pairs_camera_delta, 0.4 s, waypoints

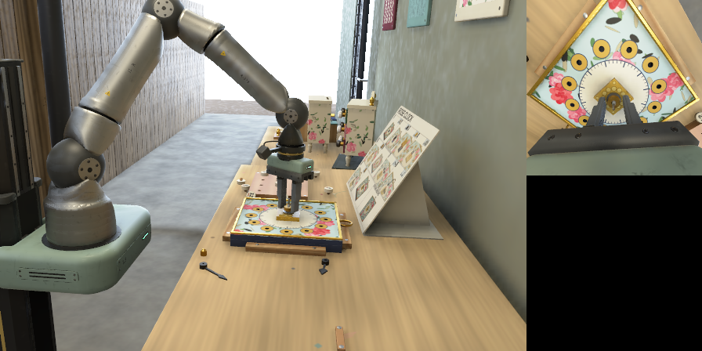R 62 72 1168, -2 96 27, -73 -20 66, 30. Base. Camera 453, 3 -96 -28

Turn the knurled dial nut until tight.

position x=+0 y=-1 z=-1 rotation rx=+1.2 ry=-46.9 rz=-13.1 | base forward=+0 left=+0 turn_left=+0.0
